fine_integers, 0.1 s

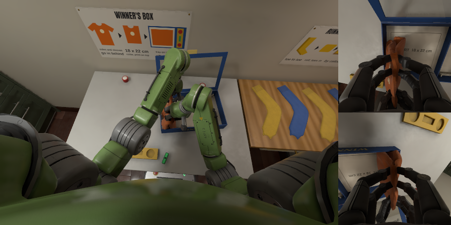R 379 11 174, 15 35 -92, -21 92 32, 3, tips 19 -10 144, 18 10 145, -18 10 145, -18 -9 144. L 482 27 174, -1 10 -100, 14 -98 -10, 2, tips 18 9 144, 18 -9 144, -18 -10 144, -18 9 144. Base. Camera 95 4 790, 44 3 -90, 7 -100 0
37879,1131,17440,-2674,29031,5146,339,1908,-973,14389,1842,966,14454,-1842,955,14452,-1842,-869,14404,48169,2670,17350,-30341,-2210,60,242,1818,926,14424,1842,-915,14417,-1842,-963,14432,-1842,942,14432,0,0,0

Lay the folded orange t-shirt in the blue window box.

38052,320,16665,-2676,29026,5205,16,1864,1707,12741,1842,-2993,11591,-1842,-2973,11524,-1842,2986,11547,48394,1849,16682,-30292,-2294,45,0,1849,-1847,12644,1842,2985,11622,-1842,2924,11638,-1842,-3025,11541,3,2,-2
